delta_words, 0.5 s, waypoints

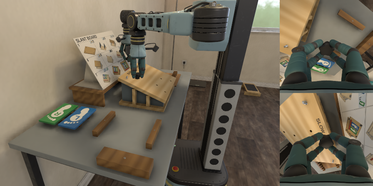R -63 255 1040, -1 100 1, -78 -1 63, 14, tips 19 -15 130, 19 15 130, -19 13 129, -19 -15 130. L -11 262 771, -1 100 1, 15 1 -99, 14, tips 18 15 130, 19 -15 130, -19 -14 130, -19 15 130. Base. Camera 499, 0 42 91, 100 0 0

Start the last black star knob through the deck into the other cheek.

R right 59 down 7 away 87 tipaway 11 ccw 48 tipleft 5 close 14t499510496i502479490m502484492r502521490 L left 37 down 9 away 139 tipaway 3 cw 16 tipleft 17 close 14t500489496i501520491m501518492r501480491 B500500500
